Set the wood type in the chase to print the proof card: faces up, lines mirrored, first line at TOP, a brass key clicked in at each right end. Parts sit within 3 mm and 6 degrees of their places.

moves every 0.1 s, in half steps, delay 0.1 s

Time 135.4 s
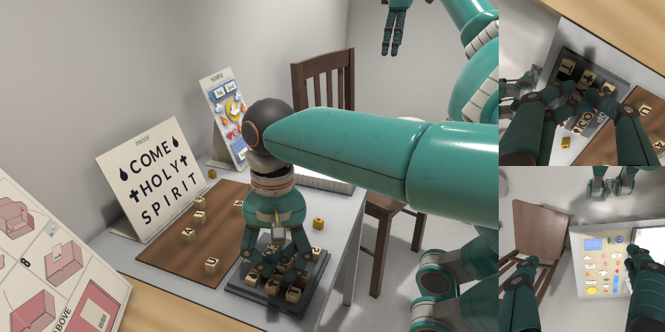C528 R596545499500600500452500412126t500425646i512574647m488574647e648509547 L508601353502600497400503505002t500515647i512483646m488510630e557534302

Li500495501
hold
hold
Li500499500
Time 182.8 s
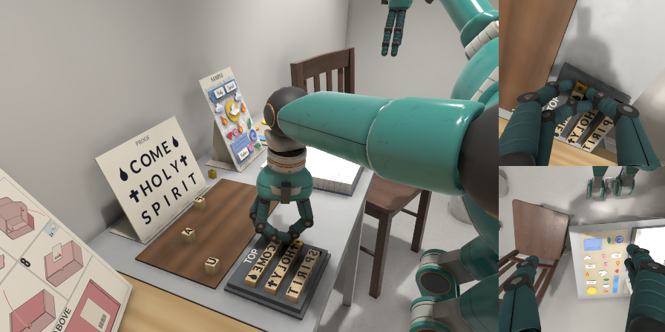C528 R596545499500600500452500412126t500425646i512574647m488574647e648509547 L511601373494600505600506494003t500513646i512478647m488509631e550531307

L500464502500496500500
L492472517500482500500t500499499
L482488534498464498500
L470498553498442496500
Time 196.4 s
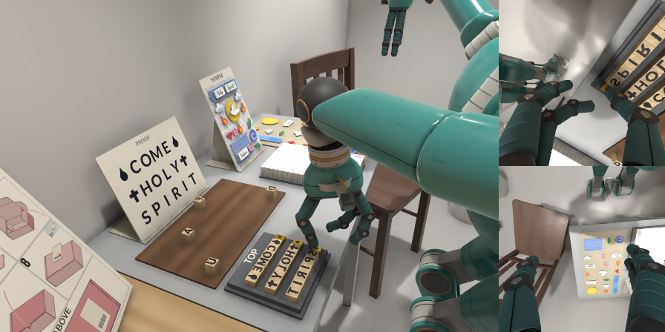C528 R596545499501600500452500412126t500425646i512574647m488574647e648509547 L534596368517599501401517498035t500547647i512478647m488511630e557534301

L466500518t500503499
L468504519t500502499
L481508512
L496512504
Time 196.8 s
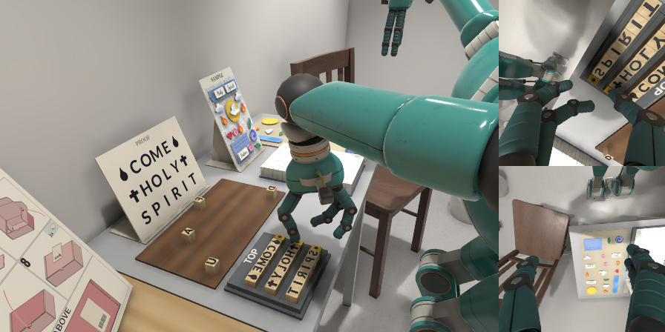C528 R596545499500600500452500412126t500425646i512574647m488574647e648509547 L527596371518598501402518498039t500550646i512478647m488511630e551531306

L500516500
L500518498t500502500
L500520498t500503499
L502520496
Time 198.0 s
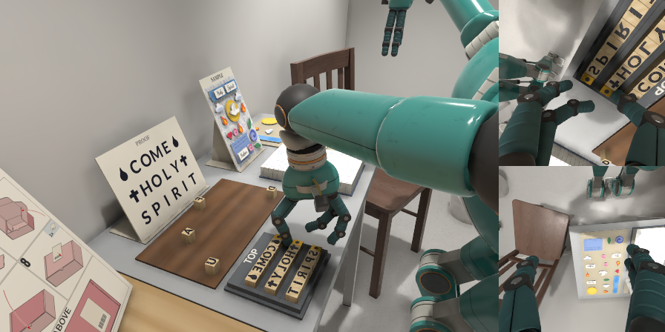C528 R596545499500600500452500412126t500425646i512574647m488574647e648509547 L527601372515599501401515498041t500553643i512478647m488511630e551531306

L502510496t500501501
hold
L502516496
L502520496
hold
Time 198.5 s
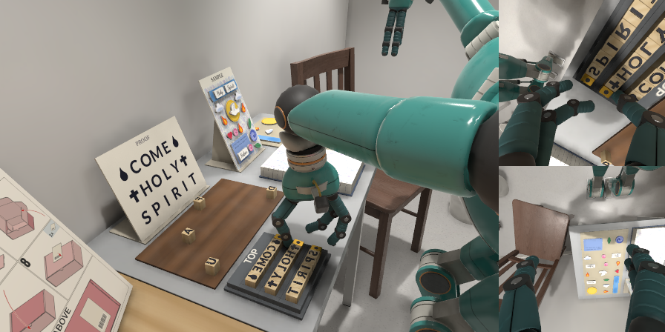C528 R596545499500600500452500412126t500425646i512574647m488574647e648509547 L527601372515599501401515498041t500553643i512478647m488511630e551531306

hold
L504502496
L504484496
L502474498t500501500e498506500
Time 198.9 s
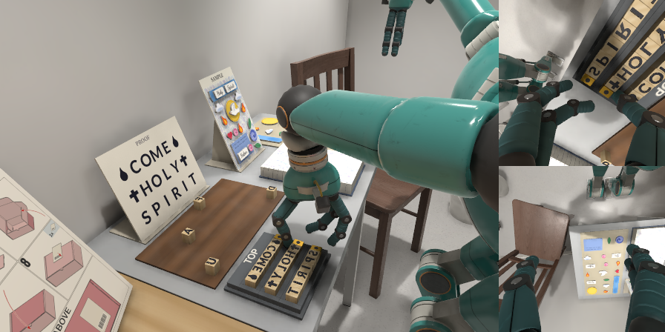C528 R596545499501600500452500412126t500425646i512574647m488574647e648509547 L527600372516599501401516498043t500555644i512478647m488511630e551531305

L498474502t500502499
L487484509t500503498
L472494515
L466500518
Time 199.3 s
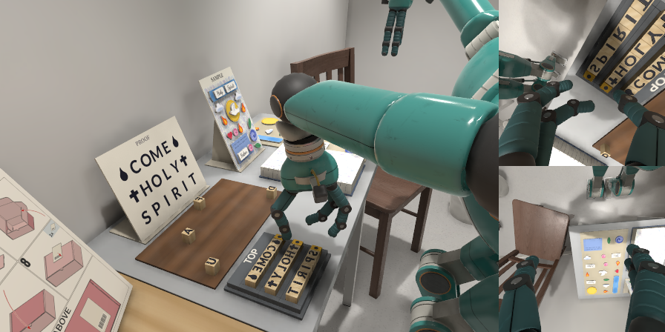C528 R596545499500600500452500412126t500425646i512574647m488574647e648509547 L526596372518598501402518498045t500556643i512478647m488511630e550531306

L468504519
L481510510
L494512503
L500514500
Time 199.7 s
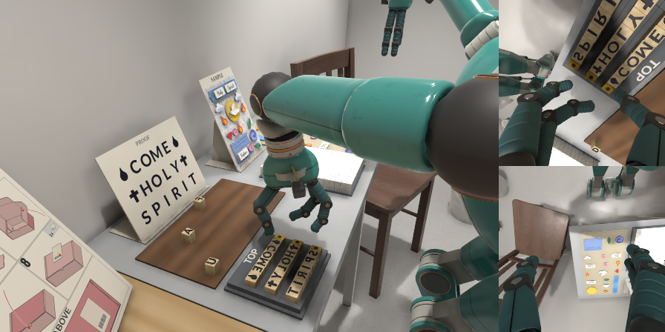C528 R596545499500600500452500412126t500425646i512574647m488574647e648509547 L520597376518598501402518498046t500558642i512478647m488511630e545528311

L500516500
L500516500
L500514500
hold
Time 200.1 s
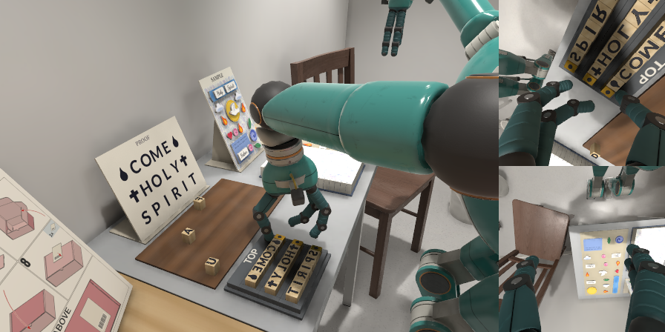C528 R596545499500600500452500412126t500425646i512574647m488574647e648509547 L520600376518598501402518498046t500558642i512478647m488511630e544528311

Lt500501500
Lt500502500
Lt500504499
L500506500t500505498
L500510498
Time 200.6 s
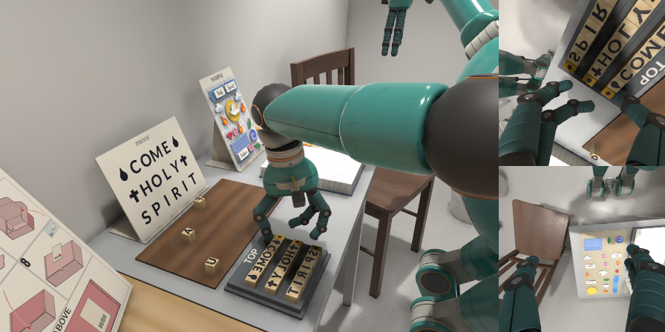C528 R596545499500600500452500412126t500425646i512574647m488574647e648509547 L520601376517598501402517498047t500559642i512478647m488511630e544528311

L500512498t500505498
L500512498
hold
hold
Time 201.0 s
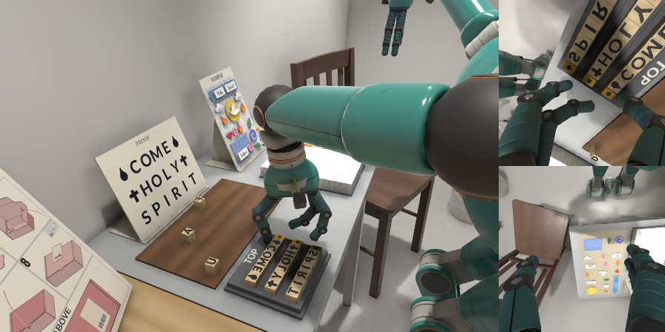C528 R596545499500600500452500412126t500425646i512574647m488574647e648509547 L520601376516599501401516498048t500559639i512478647m488511630e545528311

L498514498
L498518498
L500518498
Lt500505500
hold
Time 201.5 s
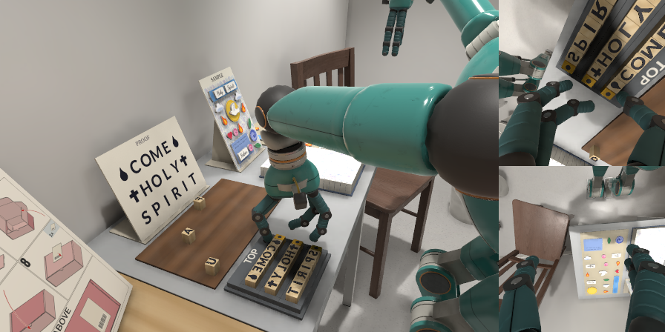C528 R596545499500600500452500412126t500425646i512574647m488574647e648509547 L520602376515599501401515498047t500559639i512478647m488511630e545528311

hold
L500496498
L500478498
L500470500
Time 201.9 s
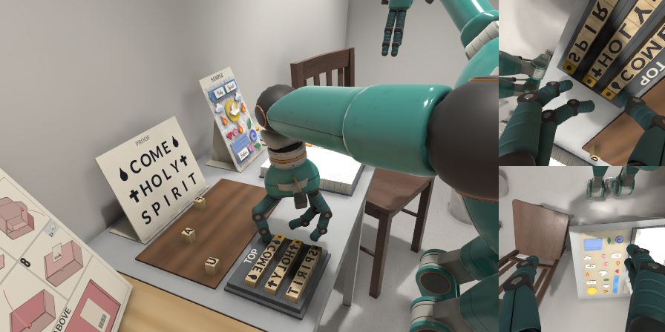C528 R596545499501600500452500412126t500425646i512574647m488574647e648509547 L520600375517599501401517498051t500563639i512478647m488511630e545528311

L502470500
L502472500
L500472498500498498500
L508472485502486502500
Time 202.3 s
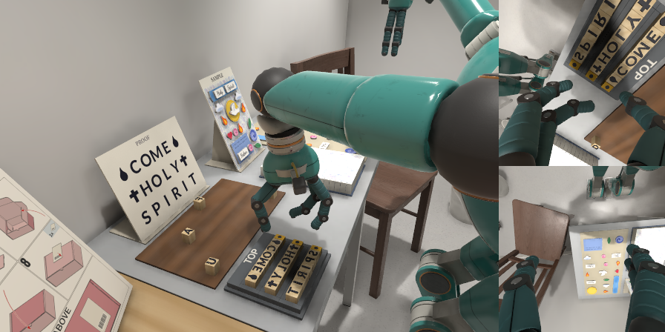C528 R596545499500600500452500412126t500425646i512574647m488574647e648509547 L520593375518598501402518497052t500564639i512478647m488511630e546528310

L518470468499470506500
L530464447497450508500
L537460434497436508500
L542462428497432510500
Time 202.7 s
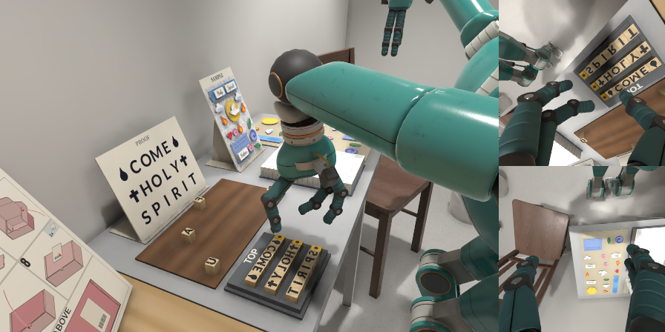C528 R596545499500600500452500412126t500425646i512574647m488574647e648509547 L525586365511599506408512463052t500564639i512478647m488511630e560535300

L542466428493432509500e595522462
L540472428491430507500e598496472
L538478432491434507500e597488480
L530486449493450505500
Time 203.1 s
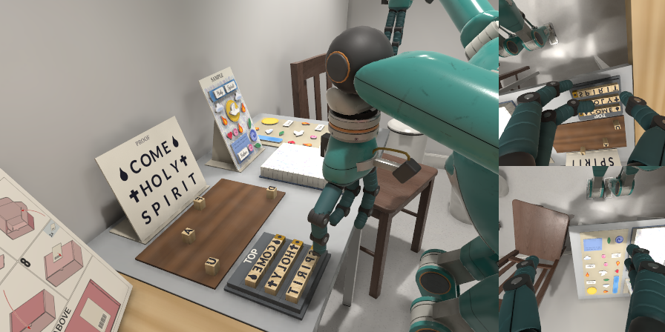C528 R596545499500600500452500412126t500425646i512574647m488574647e648509547 L534579349500600504438503421052t500564639i512478647m488511630e582537293

L520494466494466501500
L508498483496484500500
L503500494498496500500
L500500500
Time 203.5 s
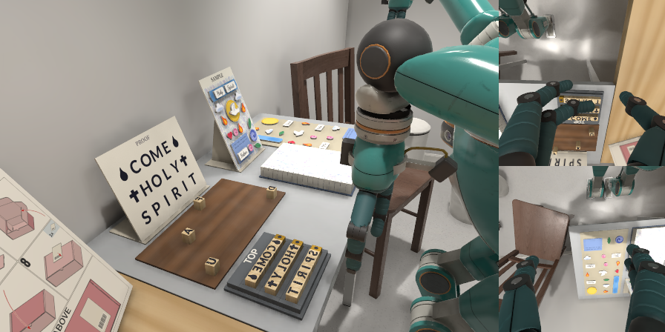C528 R596545499501600500452500412126t500425646i512574647m488574647e648509547 L537578345499600501452501412052t500564639i512478647m488511630e588537292

L500500502500500500500
hold
Lt500485505i500485500m500479512
Lt500488505i500479500m500454516
Lt500494506i500470500m500444515
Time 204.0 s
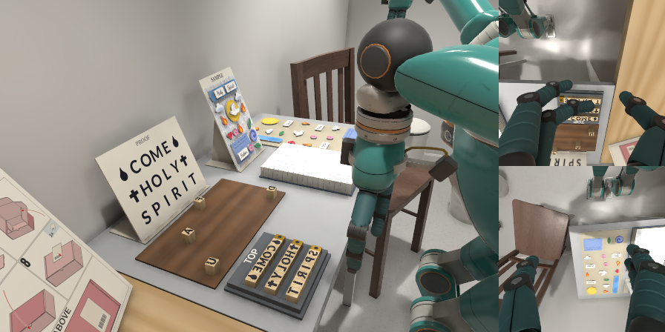C528 R596545499500600500452500412126t500425646i512574647m488574647e648509547 L537578345499600501452500412053t500557642i512472647m488502636e588537292

Lt500511503i500470499m500452508
Lt500519501i500474499m500459502
Lt500516501i500481500m500467499
Lt500511500
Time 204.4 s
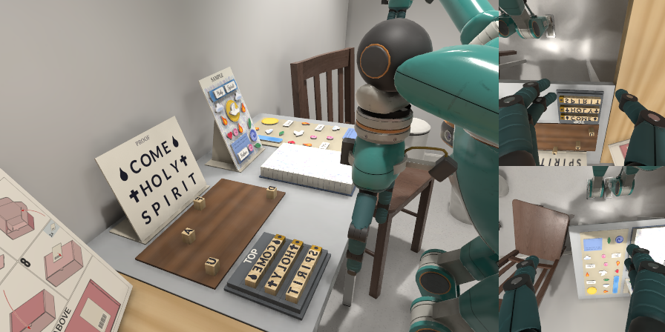C528 R596545499500600500452500412126t500425646i512574647m488574647e648509547 L537578345499600501452500412110t500567646i512438647m488442649e588537292

Lt500503501i500494501m500490498
Lt500502500i500495499
Lt500503499i500496499
L498502500500502500500t500497499i500502499m500504499
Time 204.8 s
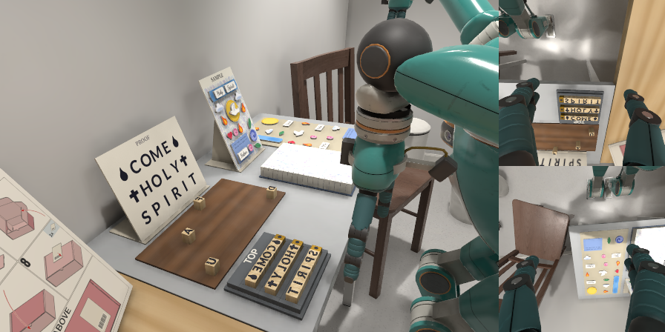C528 R596545499500600500452500412126t500425646i512574647m488574647e648509547 L537578345499600501452500412126t500574646i512428647m488426647e588537292

L495506508502518498500t500488500i500511500m500512500
L490510517504536496500t500488500i500512500e478502502
L485518529504558496500t500490500i500511500m500511500e461504504
L482526538505576494500t500493499i500510499m500511499e449498507
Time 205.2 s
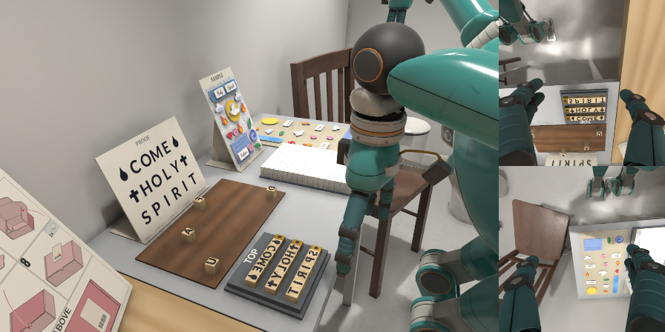C528 R596545499500600500452500412126t500425646i512574647m488574647e648509547 L535580347501600503436503424108t500564646i512438647m488438647e583537293

L479530542505582492500t500494500i500511500m500511500e440490512
L479530542505582492500t500494500i500511500m500511500e436484519
L479530542503582492500t500494500i500512500m500512500e431482523
L479530542501582490500t500492500i500512500m500512500e427482526
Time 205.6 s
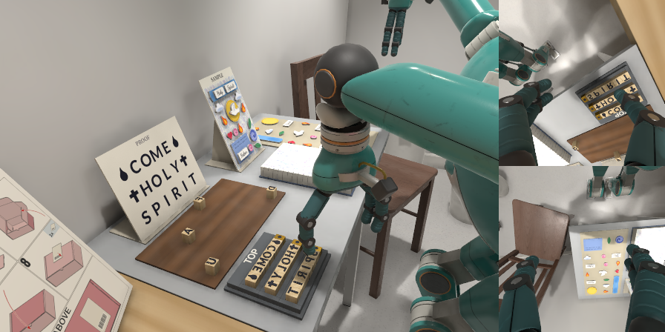C528 R596545499501600500452500412126t500425646i512574647m488574647e648509547 L531587356509600503403510476088t500556646i512451647m488450647e569534297

L479532542501584492500t500492500i500510500m500510500
L482532540499580492500t500491500i500505500m500505500
L486526533499562494500t500491500i500503500m500503500
L489518523498540496500t500491500
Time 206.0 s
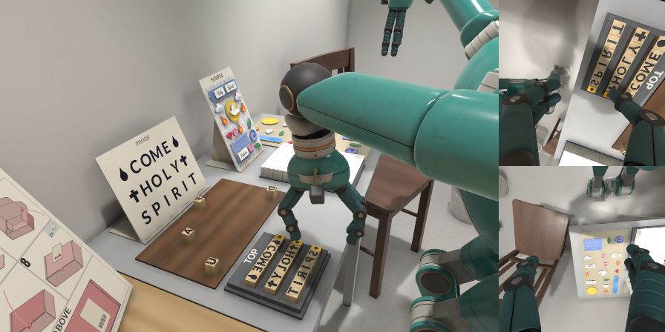C528 R596545499501600500452500412126t500425646i512574647m488574647e648509547 L527593365516599494408517536068t500546646i512461647m488461647e553529305

L495508510500520500500t500499500i500504500m500504500
Lt500490498i500511498m500512498
Lt500497500i500502500m500502500
Lt500498500i500497500m500497500
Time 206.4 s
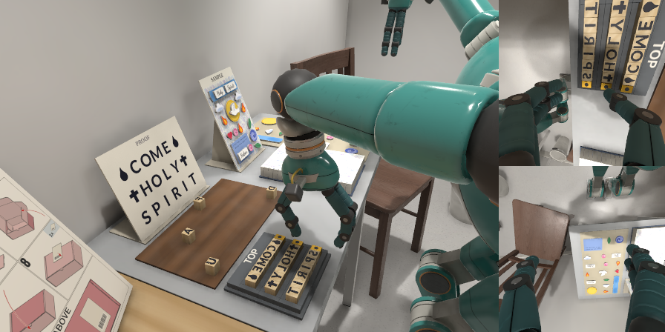C528 R596545499500600500452500412126t500425646i512574647m488574647e648509547 L526595367516598492414518548053t500538645i512468646m488468646e551529306

Lt500500501i500509501m500509501
Li500513500m500514500
Lm500520495
Lm500520494
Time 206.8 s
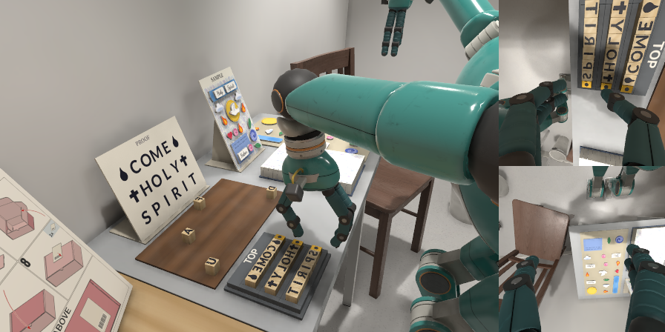C528 R596545499500600500452500412126t500425646i512574647m488574647e648509547 L526595367516598492414517547044t500537646i512475647m488476647e551529306

Lm500519493
Lm500518491
Lm500518490
Lm500515491
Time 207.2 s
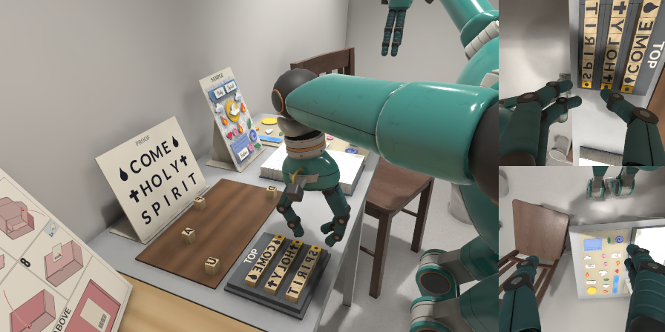C528 R596545499500600500452500412126t500425646i512574647m488574647e648509547 L526595367516598492414517547032t500537646i512479646m488496639e551529306

Lm500510494
hold
hold
L500506498
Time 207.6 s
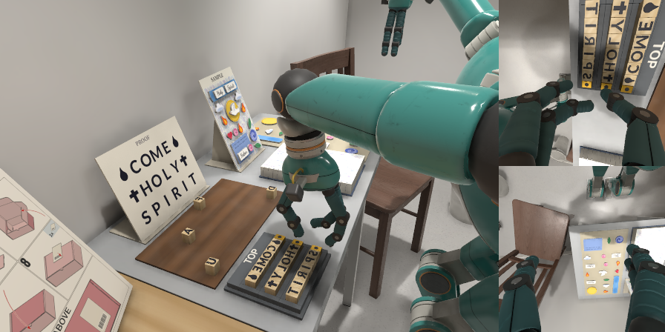C528 R596545499500600500452500412126t500425646i512574647m488574647e648509547 L526595367516598492414517547025t500537646i512479646m488510630e551529306

L500512498498500500500
L500514498
L498512500
L498510500
